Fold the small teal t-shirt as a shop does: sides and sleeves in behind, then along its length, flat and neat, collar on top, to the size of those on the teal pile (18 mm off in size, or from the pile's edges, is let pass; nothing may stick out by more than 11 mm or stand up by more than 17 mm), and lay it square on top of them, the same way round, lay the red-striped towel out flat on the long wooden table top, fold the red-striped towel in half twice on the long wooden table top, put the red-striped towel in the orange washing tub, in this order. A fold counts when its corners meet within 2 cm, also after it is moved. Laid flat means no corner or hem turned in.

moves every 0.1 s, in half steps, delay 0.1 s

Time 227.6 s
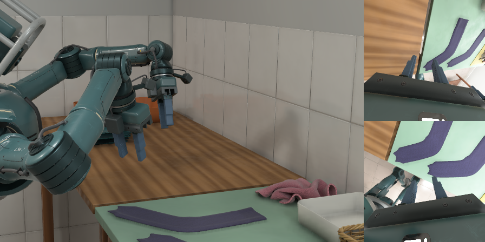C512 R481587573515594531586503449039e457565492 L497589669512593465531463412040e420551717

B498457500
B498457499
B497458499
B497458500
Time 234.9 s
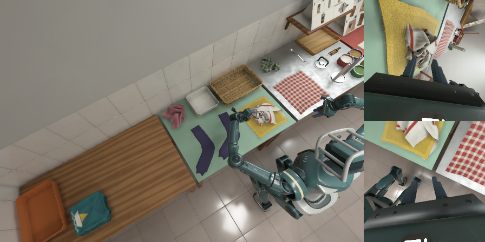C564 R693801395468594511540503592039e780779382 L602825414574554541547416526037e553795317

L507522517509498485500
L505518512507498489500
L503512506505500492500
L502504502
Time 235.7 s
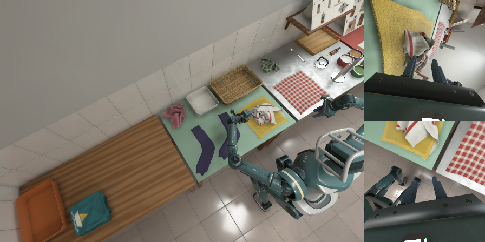C564 R693801395468594511540503592039e780779382 L604830418579540545535409520037e554805318

L519510508
L519510510
L521510510498498500500
L525510512
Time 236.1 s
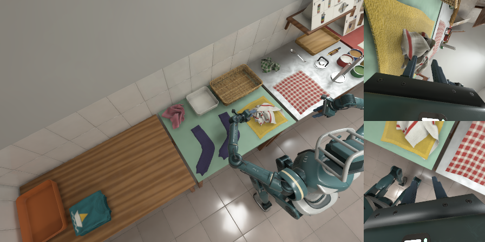C564 R693801395468594511540503592039e779779382 L607832420579541545535409520037e556806320

L527506512
L525502514
L525500512
L523500512
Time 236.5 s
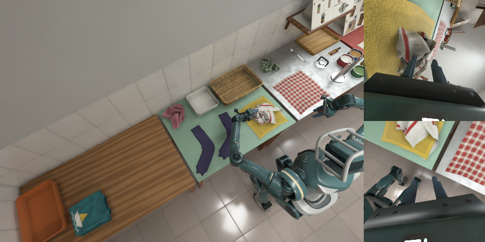C564 R693801395468594511540503592039e779779382 L613834422579541545535409521037e558806323

L521500510
L515500509
L510500505
hold
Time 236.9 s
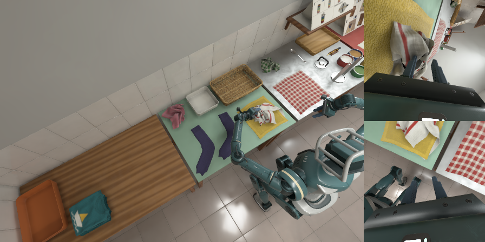C564 R693801395468594511540503592039e779779382 L617834424579541546535409521037e559806326

hold
hold
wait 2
L498496500502500494500
L496494500507500491500
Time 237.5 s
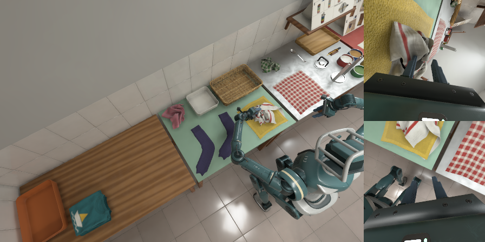C564 R693801395468594511540503592039e779779382 L617834425579541546535409521037e560806326

L494494499509500485500
L496492500511502483500
L498492500512502481500
L500492500512500479500
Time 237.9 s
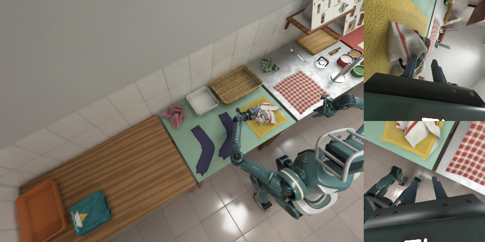C564 R693801395468594511540503592039e780779382 L617832424583530547526405515037e560811324

L504494500509500485500
L508496503507500491500
L513496507504500494500
L515500509502500496500
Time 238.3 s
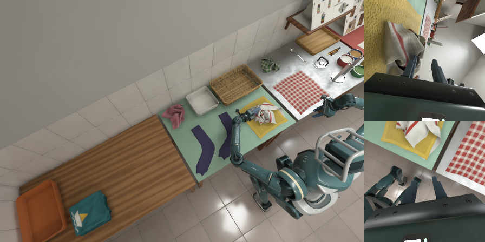C564 R693801395468594511540503592039e780779382 L617831425586517549515402508037e561817323

L515500509500500496500
L511500507500500496500
L508500505
hold
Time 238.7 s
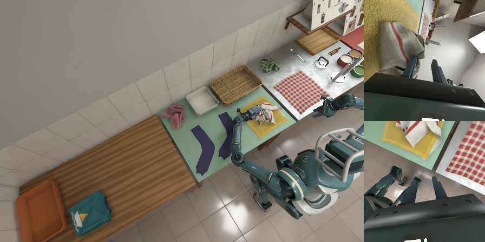C564 R693801395468594511540503592039e780779382 L620831426586514549512401507037e563819325

hold
hold
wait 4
L498498498500494502500
L497498494498488504497
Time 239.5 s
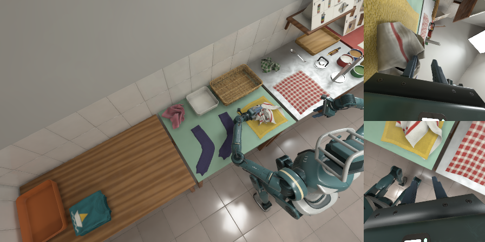C564 R693801395468594511540503592039e779779382 L620831427586514549512401507037e563819325

L495496492498486504500
L495496492498484504500
L495496492496480504500e474476474
L495496492496478506500
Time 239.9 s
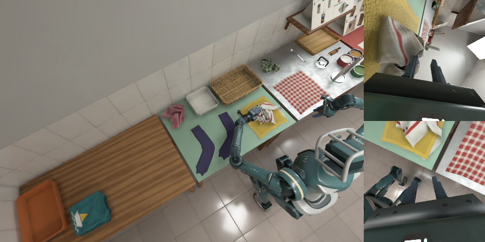C564 R693801395468594511540503592039e780779382 L620830425580518558514402510034e559817321

L497496494495476508500
L500498496493474507500
L502496496492472505500
L504496496490468505497
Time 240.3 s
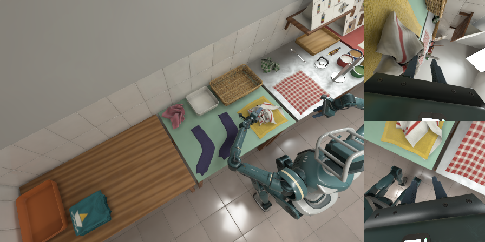C564 R693801395468594511540503592039e780779382 L619829424567524571516403517034e554809316

L506496499490466505497
L506494501490466505500
L502498500490466505500
L498498502489466507500
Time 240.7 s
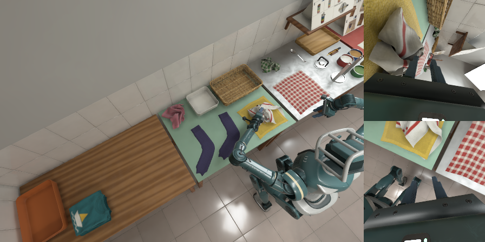C564 R693801395468594511540503592039e780779382 L621828423547531582514405528031e555785320

L500498502489468507500
L504498504489470507500
L506500504490474505500e558442527
L508498505492476505500e546464522
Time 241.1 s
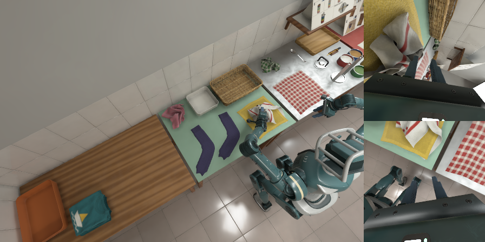C564 R693801395468594511540503592039e779779382 L621828424526539588510408538031e568763327

L508498505494480503500e541474519
L510498503494484503500e537478517
L504500502496490502500e523488510
L502500500
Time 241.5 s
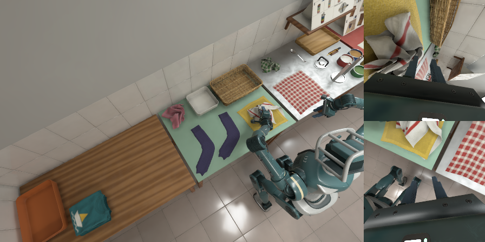C564 R693801395468594511540503592039e779779382 L623827424513544589507410543031e577757331

hold
L502500500500500500500
hold
L500500502
L498502506494500501500
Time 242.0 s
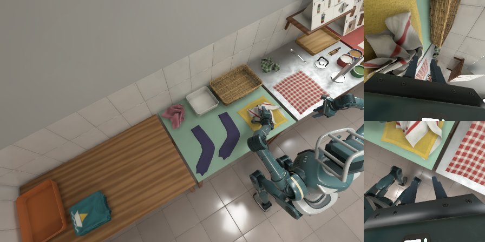C564 R693801395468594511540503592039e779780382 L623827425512544589507410543031e578756332

L497502510488500501503e516484503
L497500514482500502500e524478504
L497502516480500502505e536472505
L497504516476500502500e556464507
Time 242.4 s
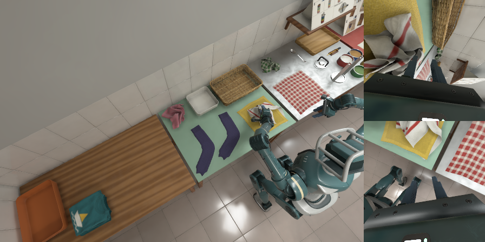C564 R693801395468594511540503592039e780779382 L622828426512551585508414550034e581753332

L499502514476500502500e574458508
L499502510480500502500e570466508
L499506506486500503500e551480508
L500512504492500501500
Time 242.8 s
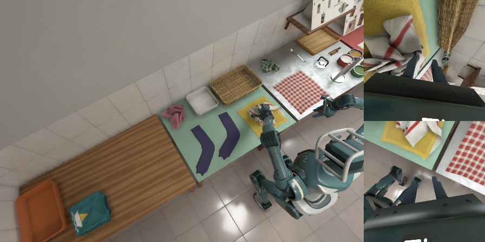C564 R693801395468594511540503592039e779779382 L622828429511564576509423564037e594746334

L500516502
L500520500
L500518500
hold
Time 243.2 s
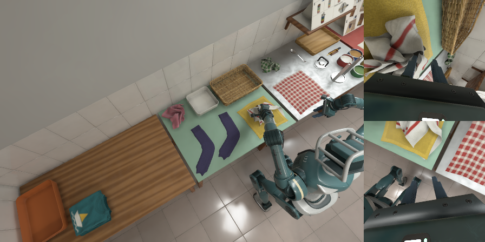C564 R693801395468594511540503592039e779779382 L622832430511567573510426566037e597746336

hold
hold
L500504504e490508503
L499506508500500500495e488514505
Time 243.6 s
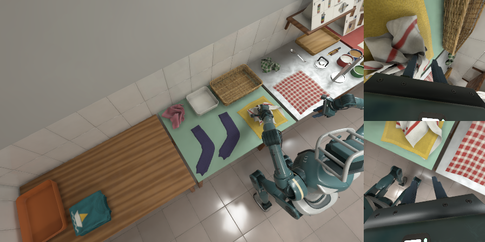C564 R693801395468594511540503592039e779779382 L622833430511567573510426566037e596748336

L501504510
L503502508500500500491
L503500508e498506504
L499500508500500500495
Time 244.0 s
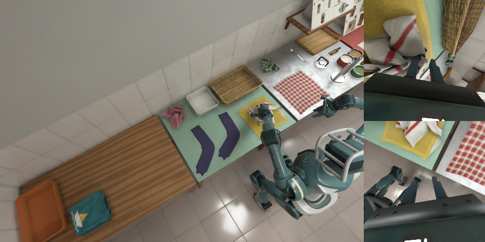C564 R693801395468594511540503592039e779779382 L623833432511567574510426566025e595749338

hold
L502498502500500500493e492504499
hold
L500498500500500500493
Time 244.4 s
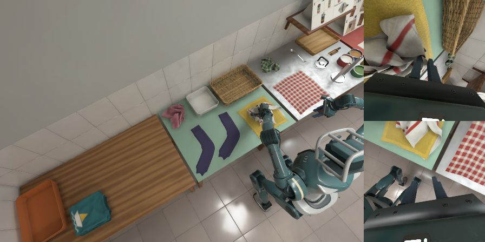C564 R693801395468594511540503592039e779779382 L623833433511567574510426566014e594750338

L500498500500500500493e490504499
L500498500500500500495
L498500500500500500495
L500500500500500500495
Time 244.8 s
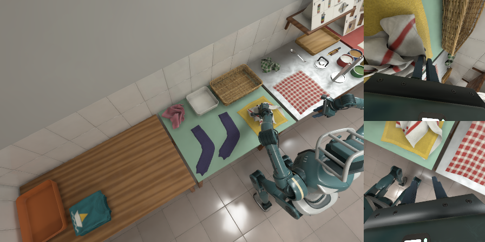C564 R693801395468594511540503592039e780779382 L623833433511567573510426566010e592751338

hold
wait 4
L500492500502502502500
L502484500504504504500e489500493
L502478498505506506500e487498491
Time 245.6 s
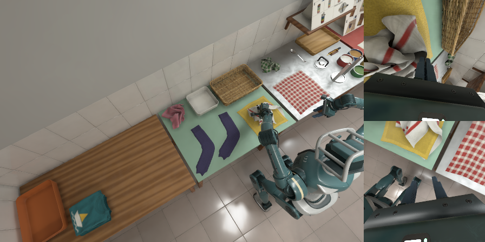C564 R693801395468594511540503592039e780779382 L623832433511567574510426566003e592751338

L504478498505508508500e489496489
L504472498505508508500e489494489
L504470498505508508500e485494489
L502466498505508510500e483494487
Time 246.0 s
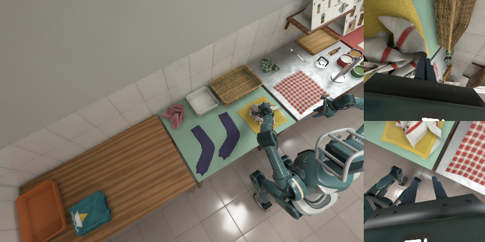C564 R693801395468594511540503592039e779780382 L623827432511565576518424562003e590750335

L504464498507510513500e483496485
L504460496507512513500e485494485
L504458496507512515500e485490483
L504454496508516521500e489488483
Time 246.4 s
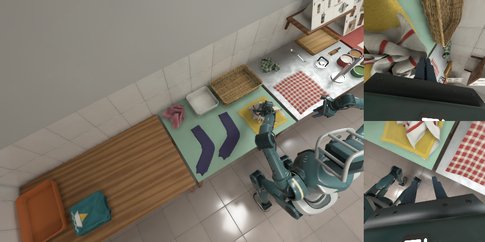C564 R693801395468594511540503592039e779780382 L624820432511562578528423557003e586749332

L504454494510518527500e492486481
L504448494511518531500e490488481
L504446494511518533500e483494483
L504444494511520531500e488492481
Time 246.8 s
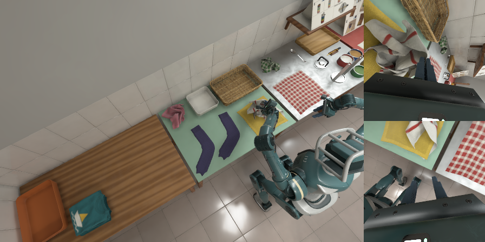C564 R693801395468594511540503592039e780779382 L625810431509558581549427547003e584746329

L504444494511520531500e502478478
L504442494513520533500
L507442493511520533500
L507440493511520531500
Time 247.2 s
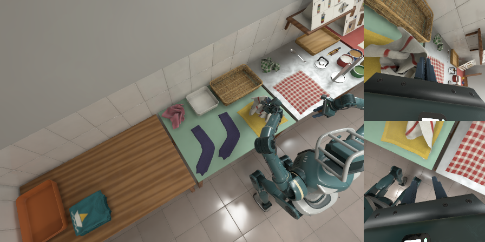C564 R693801395468594511540503592039e780779382 L626798429508553585571437533003e584742324

L507438493511520531500e500482476
L507440493511518531500e496486478
L504440494510518529500
L507438493510518529500
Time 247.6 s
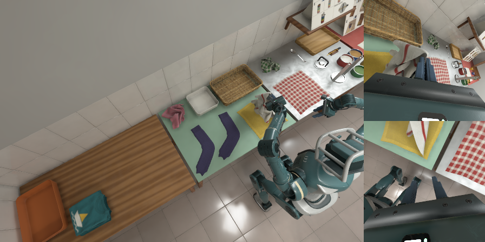C564 R693801395468594511540503592039e780779382 L627785428508548588587454517003e585737319

L507440493512518529500e502486476
L507444493510516527500e491496483
L504446494510516525500
L504448494508514525500
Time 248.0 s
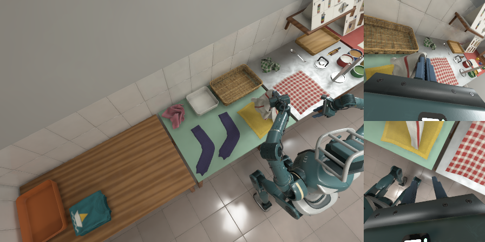C564 R693801395468594511540503592039e780779382 L629773426510543590596472503003e586734314

L504450494508514523500
L504452494508512521500
L504456494506512519500
L504462494507510517500
